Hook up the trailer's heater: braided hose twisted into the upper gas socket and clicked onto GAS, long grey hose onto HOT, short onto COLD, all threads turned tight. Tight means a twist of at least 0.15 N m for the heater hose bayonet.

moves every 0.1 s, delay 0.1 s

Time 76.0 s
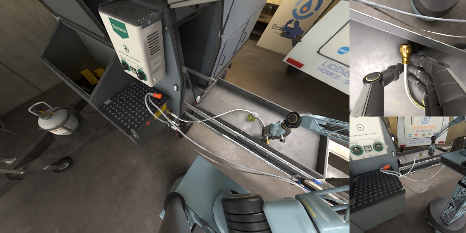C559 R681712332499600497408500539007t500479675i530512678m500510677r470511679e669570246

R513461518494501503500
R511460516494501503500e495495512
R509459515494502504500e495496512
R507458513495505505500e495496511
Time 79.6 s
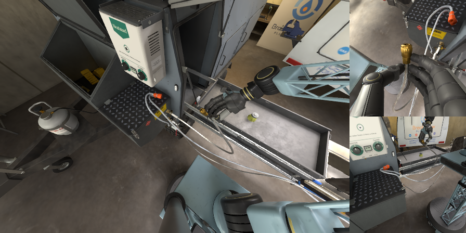C559 R546628332436576494517522596007t500481674i530514679m500511678r470510679e604506244

hold
hold
hold
R475502505501503501500
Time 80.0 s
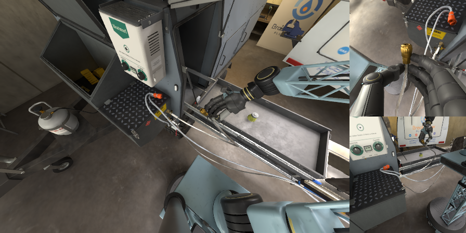C559 R546628332436576494517522596007t500481674i530514679m500511678r470510679e605507244

R449504511501507502500
R432505513501509502500
R432505513501509502500
R434504513501509502500
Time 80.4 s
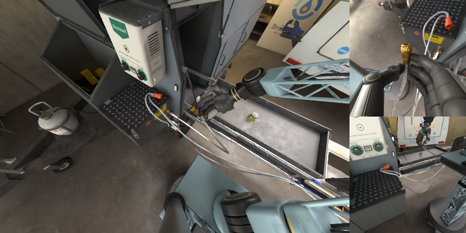C559 R531629335434575499524522595007t500481674i530514679m500511678r470510679e602506248

R435505513501509502500e496506529
R437505513502509502500e497507530
R440504511502508502500e494507530
R445503511502508502500
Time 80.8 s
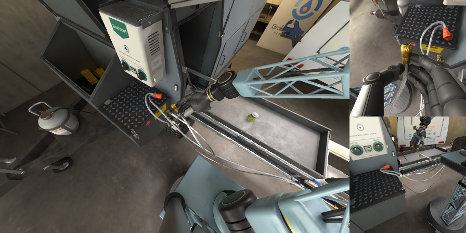C559 R505632341433574507535522591007t500481674i530514679m500511678r470510679e599508260

R448504512502509502500
R451505513502510502500
R455505513503511501500
R458505513503512501500
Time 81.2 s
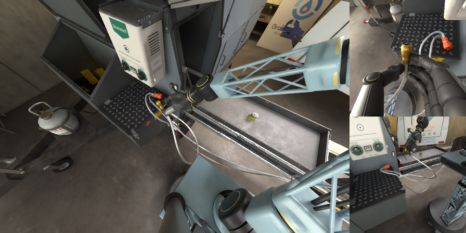C559 R482634347433572518546522586007t500481674i530514679m500511678r470510679e591510274

R460505514504512500500
R463506515504513500500
R464506516504514499500
R466506517504515499500
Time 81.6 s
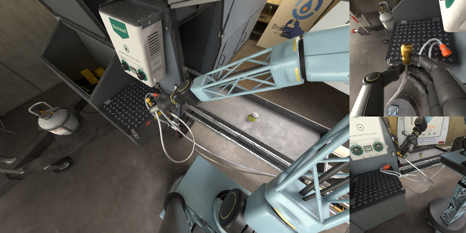C559 R468636353436571530558519579007t500481674i530514679m500511678r470510679e584512281

R465506519505516499500e472511528
R464507521506518499500e480523542
R465509522505519499500e480530550
R466509521505519498500e471528544
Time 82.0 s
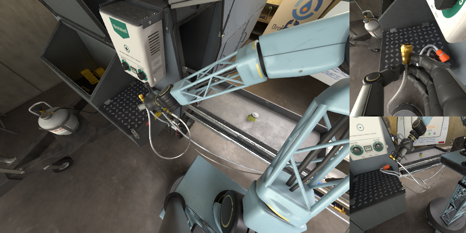C559 R455639361446570547575515565007t500481674i530514679m500511678r470510679e573516293

R467508519505518498500e461524536
R467508520506518498500e457527535
R466508523506519499500e457537542
R468511524506521499500e455543542
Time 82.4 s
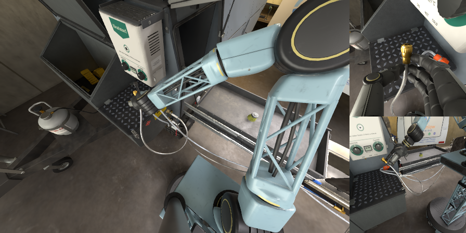C559 R442642370461568563589510545007t500481674i530514679m500511678r470510679e560527309

R472512525507520498500e449538532
R476512523508519498500e444528517
R481511522508518498500e444520506
R485511521508517499500
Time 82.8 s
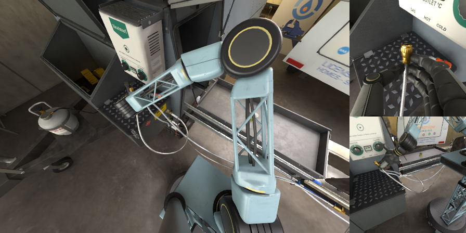C559 R431648382484562577598504517007t500481674i530513679m500511678r470510679e536543322

R489511522508516498500
R492512522508516498500
R494512524508516498500
R495513523509515498500
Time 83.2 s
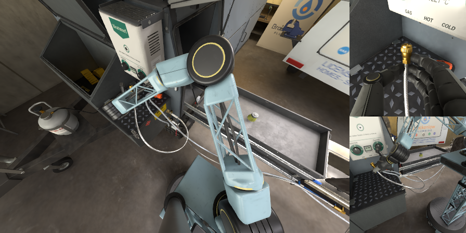C559 R428652389501556583600501497007t500481674i530513679m500511678r470510679e523550324

R496514523509515499500
R497514524509515498500
R498512526509515498500
R501510527510513498500
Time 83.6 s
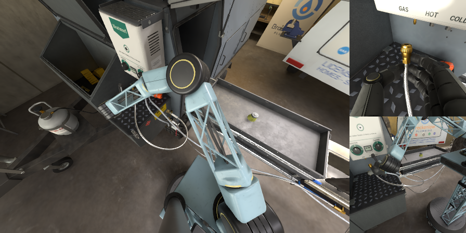C559 R427657399521548585597500477007t500481674i530513679m500511678r470510679e509562327

R505506528510509498500
R509503529509506498500
R512499530508503498500
R513498528507502498500
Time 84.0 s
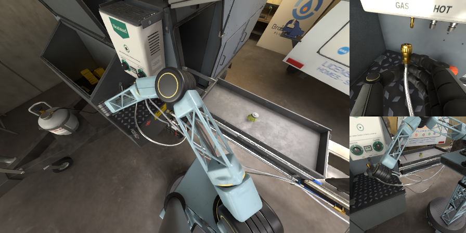C559 R429660411535537586593499462007t500481674i530513679m500511678r470510679e500574328

R512497526507501498500
R509498519506500499500
hold
hold
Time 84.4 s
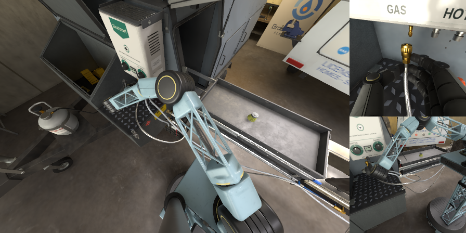C559 R433659420537531588592500461007t500481674i530513679m500511678r470510679e500576329

R501500501
R501500501
hold
R501498500500501502500
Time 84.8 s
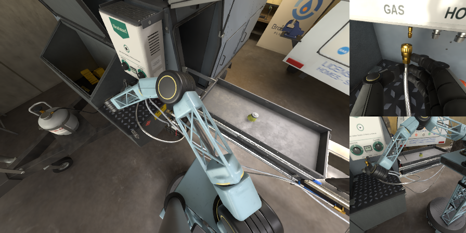C559 R434659421537530588592500462007t500481674i530513679m500511678r470510679e500576329

R502495501499501504500
R503492502499501504500
R503491503
R503493504
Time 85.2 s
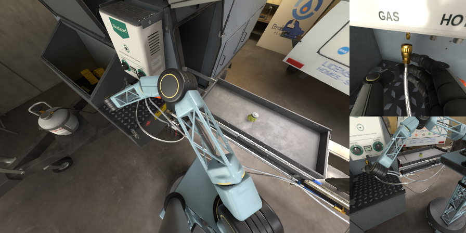C559 R434658421536533587592503461007t500481674i530513679m500511678r470510679e502575329

R503495504
R504497505502501499500
R503498506503502499500
R502497507505503498500
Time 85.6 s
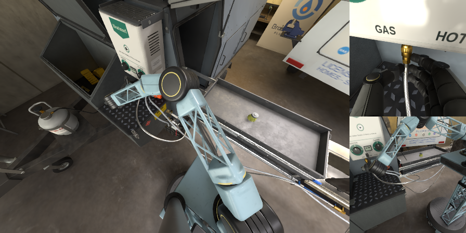C559 R435656422537533587592503460007t500481674i530513679m500511678r470510679e503573329

R502496507507505498500
R502497506511507496500
R500497506513509495500
R500498504510507495500
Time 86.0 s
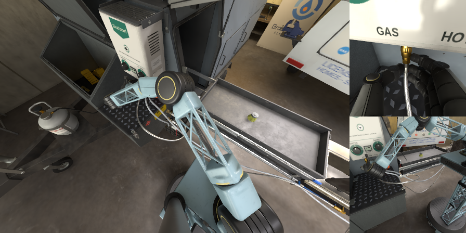C559 R436655424543525587589503455007t500481674i530513679m500511678r470510679e498578329

R500497502506503498500
hold
R500497500
R499498500
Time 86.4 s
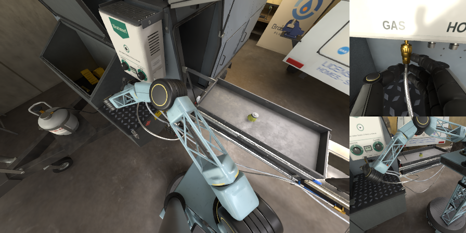C559 R436655425549517586586503450007t500481674i530513679m500511678r470510679e493583328

R500497501503501499500
R500494503507505496500
R500491505510508495500
R499488504510507495500
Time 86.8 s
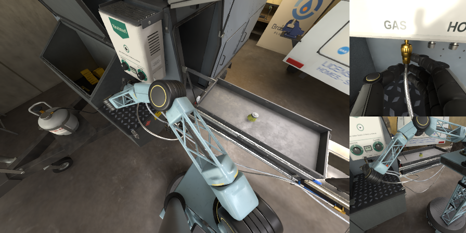C559 R436655426551514585585502448007t500481674i530513679m500511678r470510679e491586327

R500483502508505497500
R501481501506502497500
R501480501
R501477502
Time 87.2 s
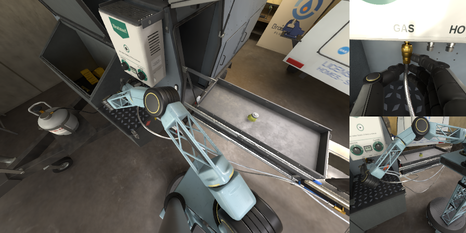C559 R437652426558504581581502442007t500481674i530514679m500511678r470510678e486591325

R501477501
R501480501
hold
hold
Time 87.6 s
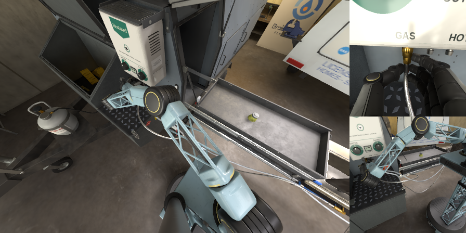C559 R437651425558504581581502442007t500482674i530516679m500512678r470510679e488589324

hold
R502490500
R502498500
R502503500
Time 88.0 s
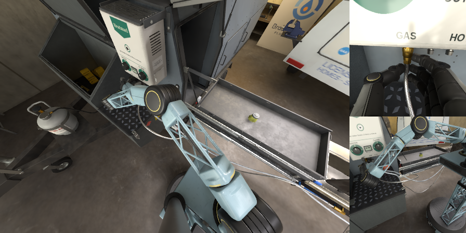C559 R439651424558504581581502441007t500482674i530516679m500512678r470511679e490588323

R502505501
R502503502
R500501502
R499500502
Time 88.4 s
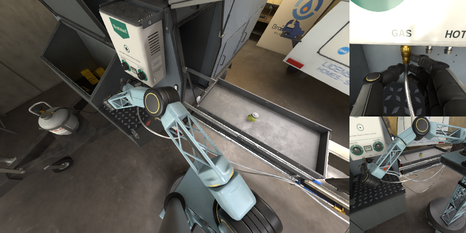C559 R436652427558503581581503442007t500481674i530513679m500511678r470511679e485592326

R500500502
R501500502501500500500
hold
R501500502
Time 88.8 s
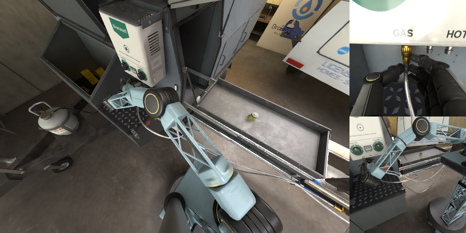C559 R437652427558503581581503442007t500481674i530513679m500511678r470511679e486592326

R500500501t500530485i500482491m500484493r500481491
Rt500515494i500495496m500497497r500495496
Rt500496500i500509499m500512500r500511499
Rt500489502i500514500m500516501r500516500
Rt500487502i500514500m500517501r500516500
Rt500489502i500508500m500509500r500510500
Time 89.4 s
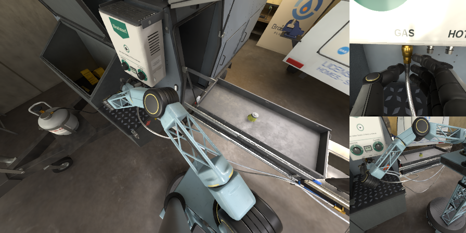C559 R436652427558502581581503442018t500478674i530521678m500520678r470520678e485593325

Rt500496501m500503500r500503500
Rt500499500
R496500494499500500500i500499500
R490500484497500500500
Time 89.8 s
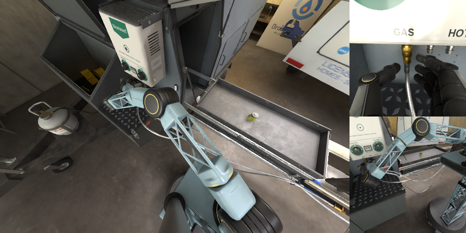C559 R436652427558502581581503442036t500469676i530529678m500529678r470529678e485593326

R484499474494499502500
R482499467491497503500
R484498464487495506500
R488497459481493509500
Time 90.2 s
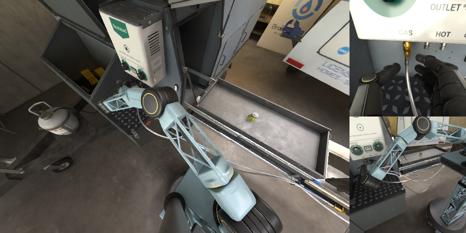C559 R430652417556511582583500444036t500469676i530528678m500529678r470528678e486586323

R494495459477491510500
R501496462475490507500
R507498468474490503500
R510500474474489498500
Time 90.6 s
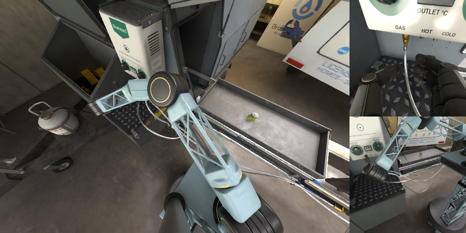C559 R427652401542541581590494456036t500469676i530528678m500529678r470528678e499568325

R514500478474489495500
R516500480474488493500
R517501481474488492500
R518502483475487491500
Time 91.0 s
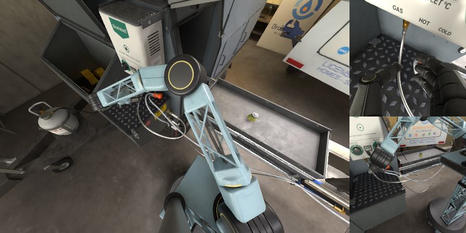C559 R431653393535562571594478473036t500469676i530528678m500529678r470528678e510561327

R520504486477486490500
R524506490481484488500
R528510495485481487500
R530511499489479486500
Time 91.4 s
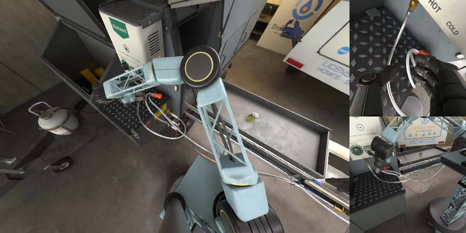C559 R439655386532577556592461501036t500469676i530528678m500529678r470528678e522558329

R532512501491478485500
R530512501492478485500e524497505
R530512501492478485500e524498505
R530512501492478485500
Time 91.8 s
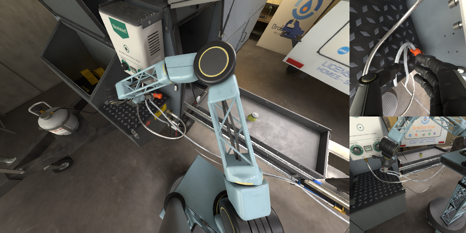C559 R452660386530578555575445537036t500469676i530528678m500529678r470528678e535556331

R531512501492477485500
R531512501493477485500
R531512501493478485500
R531512502493478485500
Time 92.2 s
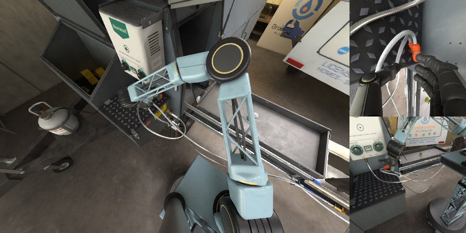C559 R464665386529577556546437563036t500469676i530528678m500529678r470528678e544553331

R529512501492478486500
R527511501493480487500
R524509501494483489500
R518506501496487492500
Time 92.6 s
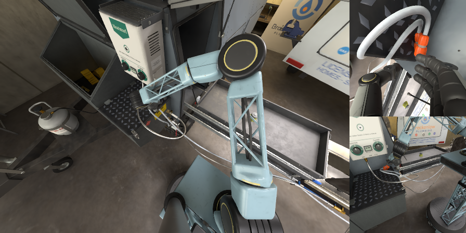C559 R474670387527578557517438577036t500469676i530528678m500529678r470528678e550552331

R511504501497492495500
R505502500
hold
hold
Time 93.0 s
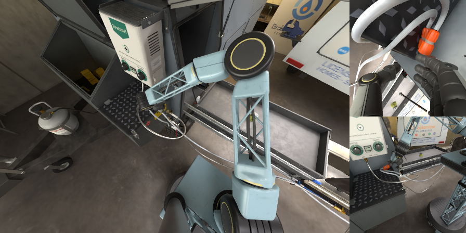C559 R479672387526578557501441581036t500469676i530528678m500529678r470528678e553551330

R501499499500500500500
R499499500501500500500t500498500i500502500m500501500r500502500e501503502
R493496507504502502500t500495500i500506500m500505500r500505500
R485494515508504505500t500492500i500509500m500508500r500508500
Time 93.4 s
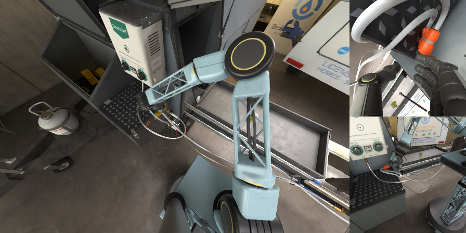C559 R479671387526578557501441581036t500469676i530528678m500529678r470529678e554551330

R479492521511505507500t500492500i500509500m500509500r500508500
R478493522512505508500t500494500m500506500
R481496522510505507500r500503500
R484500520507503505500
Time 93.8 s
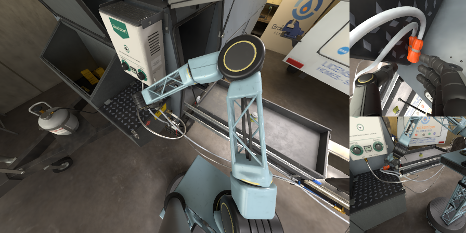C559 R472668396524571566513430571054t500461676i530538678m500538678r470538678e548554332

R487505518505502502500
R489508517503501501500
R490509515
R493509514
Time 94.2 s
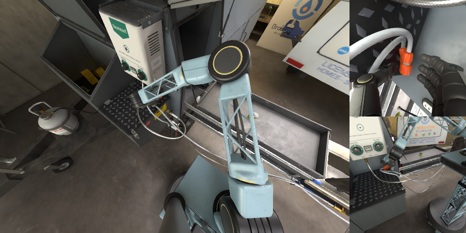C559 R467670402524568569517427566055t500460676i530539678m500539678r470538678e543558334

R496506509
hold
hold
R500500500
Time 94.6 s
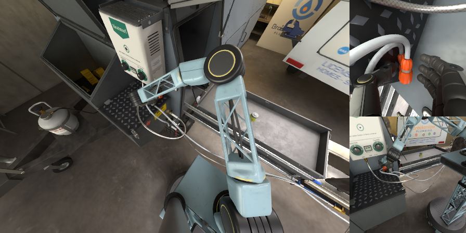C559 R465673406524569569517427567056t500459676i530539678m500539678r470538678e542561335

hold
hold
hold
hold
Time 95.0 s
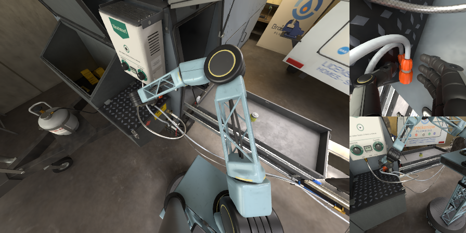C559 R465673406523569569517427567056t500459676i530539678m500539678r470538678e542561336

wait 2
Rt500503500i500497500m500496500r500497500
Rt500505500i500495500m500495500r500495500
Rt500505500i500495500m500495500r500495500
Rt500505500i500495500m500494500r500495500
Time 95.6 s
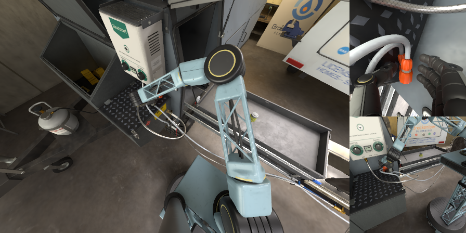C559 R465673406523569569517427567050t500462676i530535678m500535678r470535678e542561336

Rt500505500i500495500m500494500r500495500
Rt500505500i500495500m500494500r500495500
Rt500505500i500495500m500494500r500495500
Rt500505500i500495500m500494500r500495500
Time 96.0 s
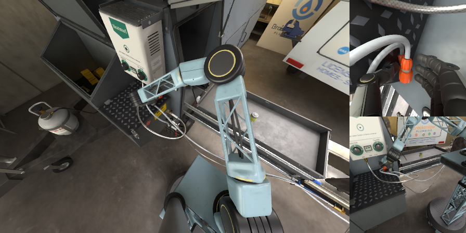C559 R465673406523569569517427567039t500466676i530530678m500529678r470530678e542561336

Rt500505500i500495500m500494500r500495500
Rt500505500i500495500m500494500r500495500
Rt500505500i500495500m500494500r500495500
Rt500500499i500495500m500499500r500499500
